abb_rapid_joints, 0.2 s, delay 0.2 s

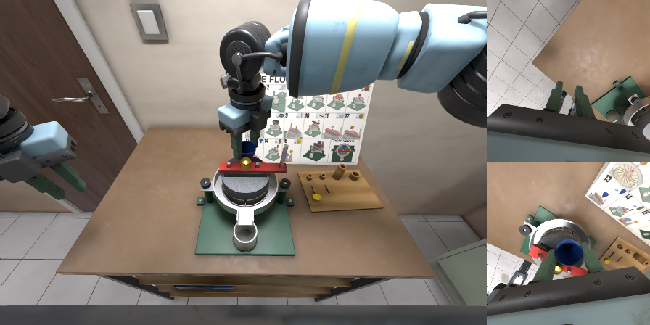R joints 135 10 -103 84 -68 84 25, 502 -5 188, 0 0 -100, 70 -72 0, 47. L joints 149 72 -108 126 -73 96 84, 372 335 202, 0 0 -100, 52 -86 0, 24. Torso joints 429. Base. Head 0 47. Camera 182 0 478, 68 0 -73, 0 -100 0
T_ROB_R: MoveAbsJ [135.4,10.4,-102.9,83.6,-68.1,84.0,25.3], vmax, fine, tool0;
T_ROB_R: g_MoveTo 47.4;
T_ROB_L: MoveAbsJ [149.1,72.4,-108.3,126.5,-73.0,96.3,84.4], vmax, fine, tool0;
T_ROB_L: g_MoveTo 24.2;
Set_torso [429.2];
Set_base [0.0,0.0,0.0];
Set_head [0.0,46.9];

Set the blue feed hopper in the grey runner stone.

T_ROB_R: MoveAbsJ [135.2,10.3,-103.0,83.6,-68.3,83.9,25.4], vmax, fine, tool0;
T_ROB_R: g_MoveTo 60.4;
Set_base [-0.1,-0.2,0.0];
Set_head [-0.1,46.8];
